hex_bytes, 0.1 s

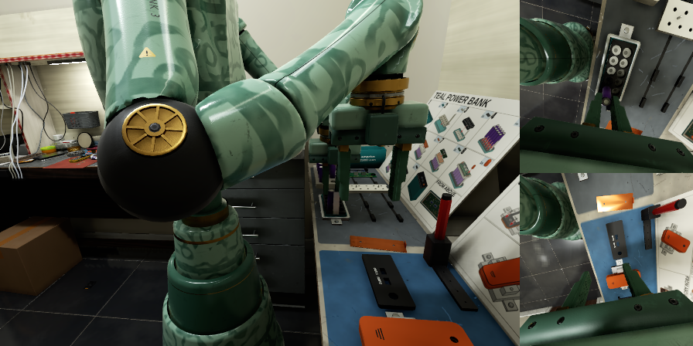R 146 163 357, 0 100 0, 99 0 -14, 57. L 159 267 608, -1 100 1, 99 1 -13, 17. Base. Camera 338, -2 33 94, 100 6 0

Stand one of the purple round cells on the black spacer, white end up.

8008008008008008007AE800800800800800800C1B800800800
